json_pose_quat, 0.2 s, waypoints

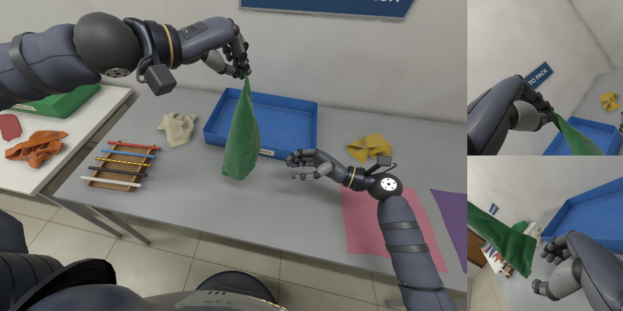R 458 -104 190, -29 93 -21, 95 30 -1, 40, tips 15 19 124, 21 74 125, 4 74 125, -13 75 122, -28 77 109. L 484 58 451, 43 -47 -77, -52 56 -64, 0, tips 14 -41 125, 21 -51 126, 4 -48 125, -13 -47 122, -27 -49 110. Base. Head 10 52. Camera 124 13 642, 60 11 -79, 17 -98 0
{"right": {"position": [0.458, -0.104, 0.190], "rotation": [0.507, -0.462, -0.627, -0.369], "gripper": 0.040, "thumb": [0.015, 0.019, 0.124], "index": [0.021, 0.074, 0.125], "middle": [0.004, 0.074, 0.125], "ring": [-0.013, 0.075, 0.122], "little": [-0.028, 0.077, 0.109]}, "left": {"position": [0.484, 0.058, 0.451], "rotation": [0.121, -0.343, 0.876, -0.318], "gripper": 0.000, "thumb": [0.014, -0.041, 0.125], "index": [0.021, -0.051, 0.126], "middle": [0.004, -0.048, 0.125], "ring": [-0.013, -0.047, 0.122], "little": [-0.027, -0.049, 0.110]}, "base": [0.000, 0.000, 0.000], "head": [0.175, 0.909]}

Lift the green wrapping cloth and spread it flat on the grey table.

{"right": {"ring": [-0.013, 0.076, 0.122], "little": [-0.028, 0.078, 0.109]}, "left": {"position": [0.484, 0.059, 0.451], "thumb": [0.017, -0.061, 0.117], "index": [0.019, -0.038, 0.121], "middle": [0.005, -0.044, 0.123], "little": [-0.027, -0.049, 0.109]}, "head": [0.177, 0.909]}
